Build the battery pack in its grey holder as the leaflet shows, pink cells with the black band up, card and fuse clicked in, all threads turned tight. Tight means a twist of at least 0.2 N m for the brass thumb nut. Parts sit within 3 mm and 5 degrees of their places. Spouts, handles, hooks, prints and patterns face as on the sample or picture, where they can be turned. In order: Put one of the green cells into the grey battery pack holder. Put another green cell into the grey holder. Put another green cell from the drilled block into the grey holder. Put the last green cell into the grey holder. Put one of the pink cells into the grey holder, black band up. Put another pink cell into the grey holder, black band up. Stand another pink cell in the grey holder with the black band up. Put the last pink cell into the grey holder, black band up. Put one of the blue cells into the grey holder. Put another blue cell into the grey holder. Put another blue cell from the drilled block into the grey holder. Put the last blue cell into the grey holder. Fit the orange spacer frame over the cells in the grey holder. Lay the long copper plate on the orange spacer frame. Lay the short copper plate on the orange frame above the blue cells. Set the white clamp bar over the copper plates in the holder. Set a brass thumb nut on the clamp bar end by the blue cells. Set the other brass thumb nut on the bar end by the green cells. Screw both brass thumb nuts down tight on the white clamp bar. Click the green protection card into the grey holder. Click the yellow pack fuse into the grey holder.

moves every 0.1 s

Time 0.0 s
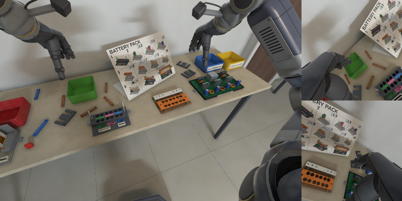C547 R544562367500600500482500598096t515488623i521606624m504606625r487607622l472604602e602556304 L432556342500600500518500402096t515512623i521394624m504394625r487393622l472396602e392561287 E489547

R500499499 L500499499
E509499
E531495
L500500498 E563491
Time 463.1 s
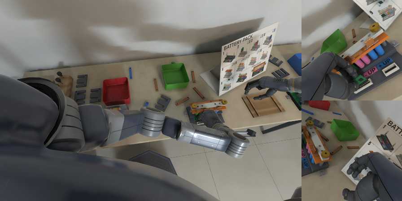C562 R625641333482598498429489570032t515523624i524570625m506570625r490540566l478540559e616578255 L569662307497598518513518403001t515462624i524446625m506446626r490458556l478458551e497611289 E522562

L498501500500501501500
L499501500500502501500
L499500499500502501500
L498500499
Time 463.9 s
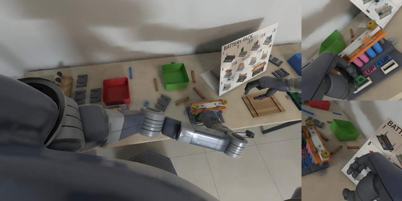C562 R625641333482598498429489570032t515523624i524570625m506570625r490540566l478540559e616578255 L569664307496598518509518402001t515462624i524446625m506446626r490458556l478458551e497611289 E522562

L498504500
L498503499
hold
hold
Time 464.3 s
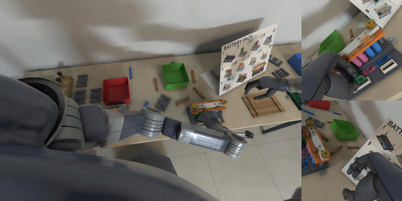C562 R625641333482598498429489570032t515523624i524570625m506570625r490540566l478540559e616578255 L569665307496598518509518402001t515462624i524446625m506446626r490458556l478458551e497611289 E522562

hold
L497504500501500500500t502476490i497512495m500512494r500500501l500500501
L497505501502500500500t505463480i495518491m499518489
L497506500502500501500t505460477i495520490m498520488
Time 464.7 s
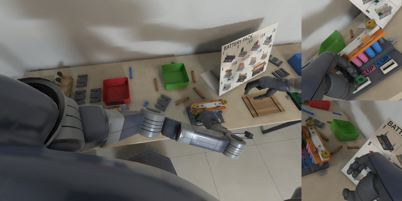C562 R625641334482598498429489570032t515523624i524570625m506570625r490540566l478540559e616578255 L569665308496598520509521403000t516462624i527447625m507447625r490458557l478458552e497611288 E522562

L498507500502500501500m497521488r500499499
L498508501t505459476m497520488l500500499
L498509501501500501500t505460477i494520490
L497510501i495521489
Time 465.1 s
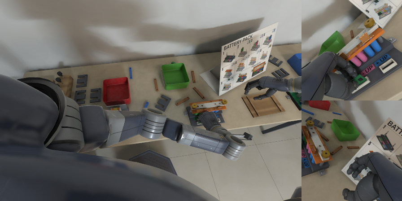C562 R625641334482598498429489570032t515523624i524570625m506570625r490540566l478540559e616578256 L569667308495597523509523403000t515460624i523446625m507447626r490457556l478458551e498611288 E522562

L497509500501500500500
L497510500
L497512500
hold
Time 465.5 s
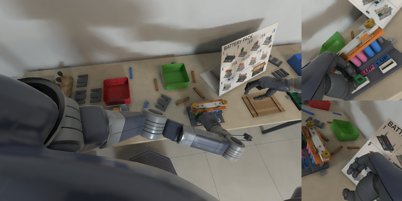C562 R625641334483598498429489570032t515523624i524570625m506570625r490540566l478540559e616578256 L570667308496597524509524403000t514460623i523446625m507446626r490457556l478458551e499611287 E522562

hold
L497509501
L497507502
L497505502
L497502502
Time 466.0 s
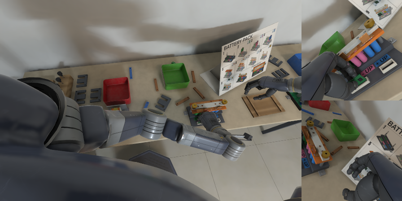C562 R625641334482598498429489570032t515523624i524570625m506570625r490540566l478540559e616578256 L570667308496597523509524403000t514460623i523446625m507446626r490457556l478458551e499611288 E522562

L497500502
L497498502e500498505
hold
Lt506460476m497522486
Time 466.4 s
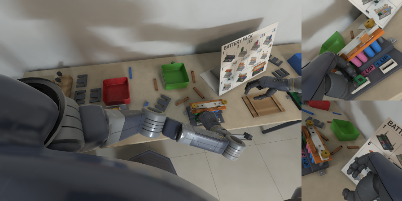C562 R625641334482598498429489570032t515523624i524570625m506570625r490540566l478540559e616578255 L569666308495597523509523403000t515460624i523446625m507446626r490457556l478458551e498611288 E522562

hold
hold
L497498502t504469484i497516493m498517490
L497497502t501489496i499506498m499506497
Lt500501500i500499500m500499500
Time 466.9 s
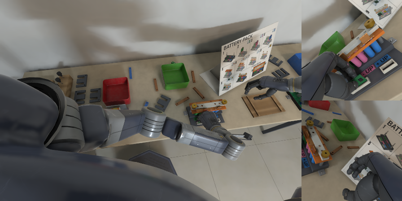C562 R625641334482598498429489570032t515523624i524570625m506570625r490540566l478540559e615578255 L569666308495597523509523403000t515461624i521445625m506446626r490457556l478458551e497611289 E522562

L497496501t500502500i501498500m500498500
L498487498t500502500i500497500m501497500
L499476495500500500500t500502500i500496500m500496500
L498465496499502499500t500504500i501495500m500494499r500502503l501501504
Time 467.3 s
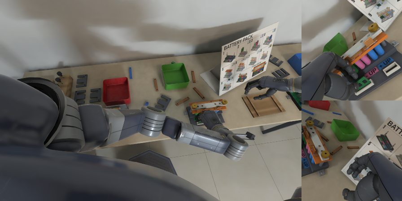C562 R625641333482598498429489570032t515523624i524570625m506570625r490540566l478540559e616578255 L569661307495597523509523403007t515464624i522442625m507443626r490457556l478458551e498610289 E522562

L494457502497505499500i501497500l501501503
L487456516495510500500t500507500i501494500m500493499r500502507l501502506
L481459529493514500500r500500504l500501503
L477461535492516500500r500501503l500500503e467502530
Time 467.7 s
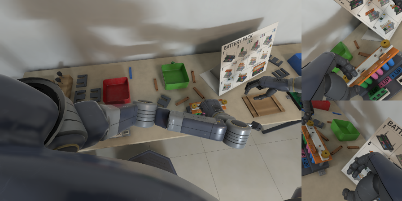C562 R625641334482598498429489570032t515523624i524570625m506570625r490540566l478540559e616578255 L564642314499599516495516401020t515471624i523436625m507436625r490459562l478460556e489612299 E522562

L478462536491516500500r500500502l500500502
L480464534492516500500i500499500
L482466530493515501500r500500502l500500502
L486474522495511501500r500500502
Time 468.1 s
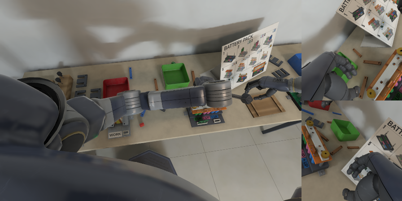C562 R625641333482598498429489570032t515523624i524570625m506570625r490540566l478540559e616578255 L556627328501600503472503404023t515472624i523434625m507434625r490459564l478460558e478611309 E522562

L491484514497507501500l501500501
L495492506r500500502
hold
hold
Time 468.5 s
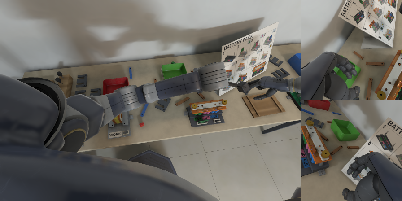C562 R625641333482598498429489570032t515523624i524570625m506570625r490540566l478540559e616578255 L554622332500600500466500406023t515472624i523434625m507434625r490459566l479460559e476609311 E522562

hold
hold
hold
L499501500
hold
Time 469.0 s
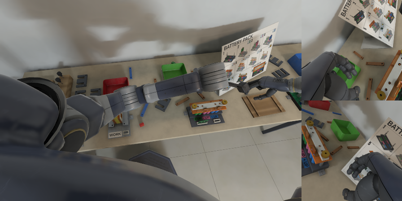C562 R625641333482598498429489570032t515523624i524570625m506570625r490540566l478540559e616578255 L554622332500600501466500406023t515472624i523434625m507434625r490459566l479460559e476610311 E522562

L498500499
hold
hold
B501499500
B505492500
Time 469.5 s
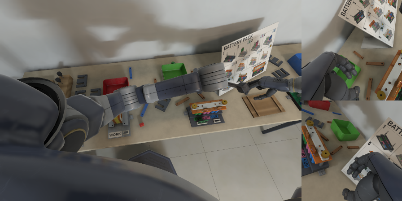C562 R625641333482598498429489570032t515523624i524570625m506570625r490540566l478540559e616578255 L554623332500600501466500406023t515472624i523434625m507434625r490459566l479460559e476610311 E522562

L499499500499500500500 B512480500
L502500500 B517471501
B517471500
B511480500
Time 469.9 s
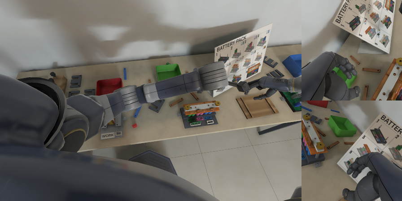C562 R626641334483598498429489570032t515523624i524570625m506570625r490540566l478540559e619578256 L554623332500600500466500406023t515472624i523434625m507434625r490459566l479460559e479610312 E522562

hold
hold
hold
hold
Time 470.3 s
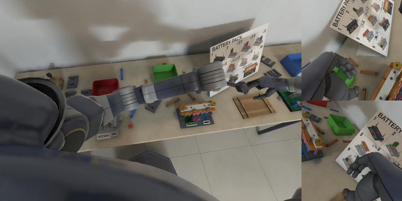C562 R624640333483598498429489570032t515523624i524570625m506570625r490540566l478540559e617578254 L553622332500600500466500406023t515472624i523434625m507434625r490459566l479460559e476610311 E522562

hold
hold
hold
hold
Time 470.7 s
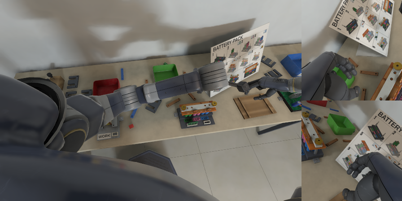C562 R625642333482598498429489570032t515523624i524570625m506570625r490540566l478540559e615578255 L553623332499600500466499406023t515472624i523434625m507434625r490459566l479460559e475609311 E522562

hold
hold
L490500505500497500500
L481502513500494500500
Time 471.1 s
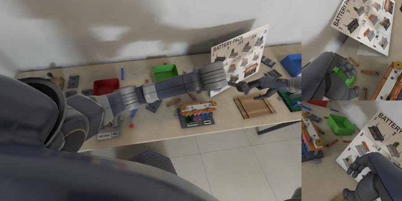C562 R625641333483598498429489570032t515523624i524570625m506570625r490540566l478540559e616578255 L552623333500600500468500405023t515472624i523434625m507434625r490459566l479460559e476610311 E522562

L470503520500491500500
L460504525500488500500
L454504528500487500500
L453504528500487500500e474508496
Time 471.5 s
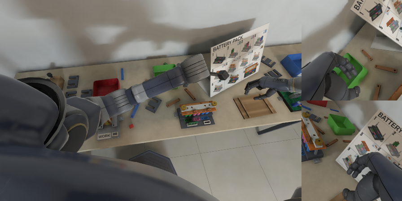C562 R625641333482598498429489570032t515523624i524570625m506570625r490540566l478540559e616578255 L536624344500600500484500401023t515472624i523434625m507434625r490459566l479460559e465614309 E522562

L454505528500486500500e476506496
L454505529500486500500e479506495
L454504529500486500500e481505494
L454504529501486500500e482504495
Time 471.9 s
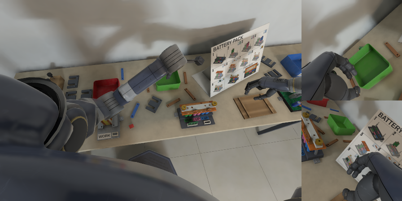C562 R625641333482598498429489570032t515523624i524570625m506570625r490540566l478540559e616578255 L519626355500600499502499400023t515472624i523434625m507434625r490459566l479460559e456617307 E522562

L454505529501486501500
L453505528500486501500
L452504526500486500500
L451504524500485500500
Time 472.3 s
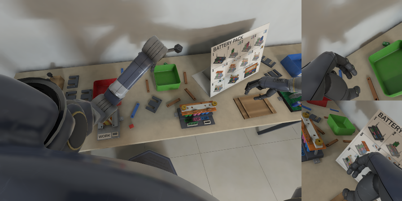C562 R625641333482598498429489570032t515523624i524570625m506570625r490540566l478540559e616578255 L499629368500600499524499403023t515472624i523434625m507434625r490459566l479460559e449619304 E522562

L450504521500485500500
L449504519501484500500e487499498
L448504516501483501500
L448504514500483501500
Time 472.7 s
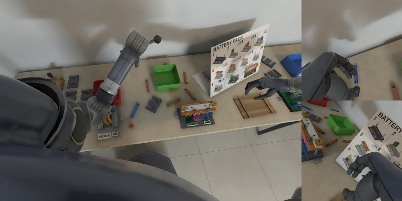C562 R625641333482598498429489570032t515523624i524570625m506570625r490540566l478540559e616578255 L474631378500600500549500413023t515472624i523434625m507434625r490459566l479460559e444619302 E522562

L447504510500482500500
L447503507501482500500
L446503503501482500500
L446503500500482500500e489498499
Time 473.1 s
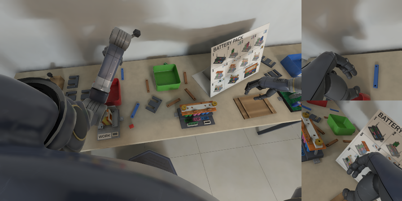C562 R625641333482598498429489570032t515523624i524570625m506570625r490540566l478540559e616578255 L451633382501600500571500429023t515472624i523434625m507434625r490459566l479460559e440619300 E522562

L447503497500481501500e488498499
L448502494500481501500
L449502490500482500500
L450502487500482500500
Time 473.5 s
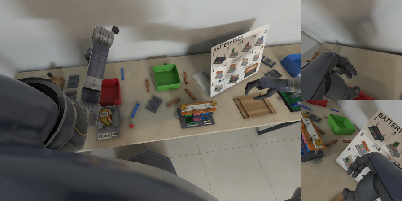C562 R625641333482598498429489570032t515523624i524570625m506570625r490540566l478540559e616578255 L431634381500600500586500449023t515472624i523434625m507434625r490459566l479460559e436619299 E522562

L450502484500481501500
L450501481500481501500
L451501478500482500500
L452502476500482500500
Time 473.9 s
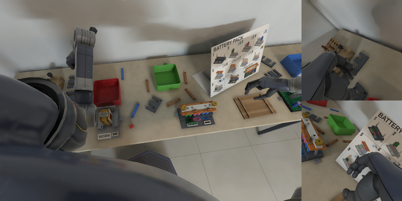C562 R625641333482598498429489570032t515523624i524570625m506570625r490540566l478540559e616578255 L406635372500600500598500479023t515472624i523434625m507434625r490459566l479460559e433619296 E522562

L453501473500481500500e489499494
L454500471500482500500e488498494
L455500470500482501500e490499494
L455501468500482501500
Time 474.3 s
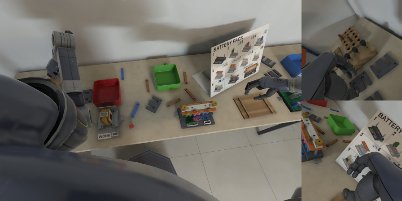C562 R625641333483598498429489570032t515523624i524570625m506570625r490540566l478540559e616578255 L386635360500600500600500507023t515472624i523434625m507434625r490459566l479460559e428619293 E522562

L456500468500483500500
L456500468500483500500
L456500468500482500500
L456500468500482501500
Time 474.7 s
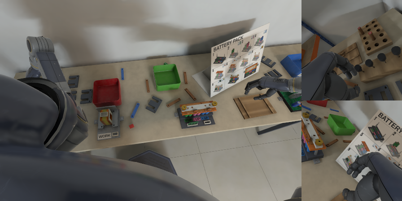C562 R625641333483598498429489570032t515523624i524570625m506570625r490540566l478540559e616578255 L366636347501600500594499534023t515472624i523434625m507434625r490459566l479460559e424618292 E522562

L456500467499482501500
L457500467499483500500e481489499
L458501467500483500500e480488499
L460502467500482501500e481487501
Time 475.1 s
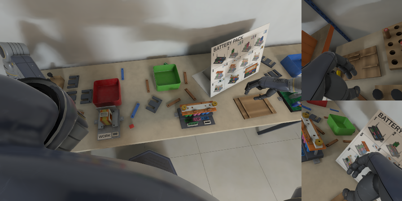C562 R625641333483598498429489570032t515523624i524570625m506570625r490540566l478540559e617578255 L347636333501600500582500557023t515472624i523434625m507434625r490459566l479460559e416613292 E522562

L465503468500481501500e483487501
L470504469500481501500
L476507470499482501500
L482508471499482501500
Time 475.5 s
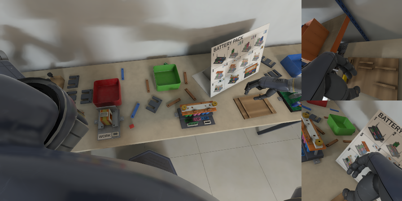C562 R625641333483598498429489570032t515523624i524570625m506570625r490540566l478540559e617578255 L333639319500600499562501578023t515472624i523434625m507434625r490459566l479460559e409608292 E522562

L488510471499482501500
L493512472499482501500
L499514474499481501500
L504515474498481501500
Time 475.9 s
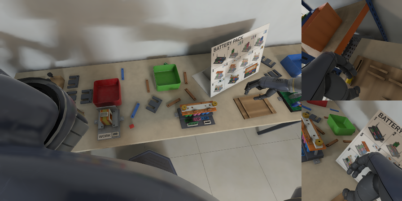C562 R625641333483598498429489570032t515523624i524570625m506570625r490540566l478540559e617578255 L329644309499600498541502591023t515472624i523434625m507434625r490459566l479460559e406605292 E522562

L507515475498482501500
L509516475498482500500
L510517475499482500500
L510517475499482500500
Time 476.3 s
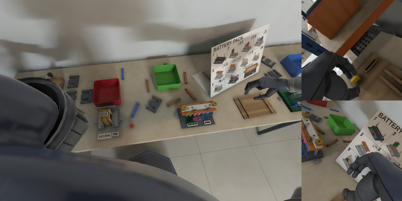C562 R625641333483598498429489570032t515523624i524570625m506570625r490540566l478540559e617578255 L333652297500600495510505599023t515472624i523434625m507434625r490459566l479460559e405606290 E522562

L510517477498482500500
L508514479498484500500
L506510484499488500500
L504507489499493500500
